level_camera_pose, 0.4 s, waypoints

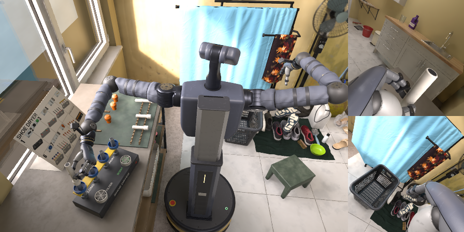R 669 852 1206, 0 100 0, 11 0 99, 96, tips 15 -12 123, 21 106 124, 4 106 125, -13 107 122, -28 104 102. L -438 870 545, -54 42 -73, -80 1 60, 17, tips 15 -30 124, 23 -62 125, 6 -62 125, -10 -42 56, -22 -42 51. Base. Camera 1113, -1 70 72, 100 1 0
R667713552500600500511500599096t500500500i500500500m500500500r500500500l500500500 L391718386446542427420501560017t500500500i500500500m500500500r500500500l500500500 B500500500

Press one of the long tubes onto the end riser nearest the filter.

L391719386446542427420501560000t505456475i496523490m498523488l501501501
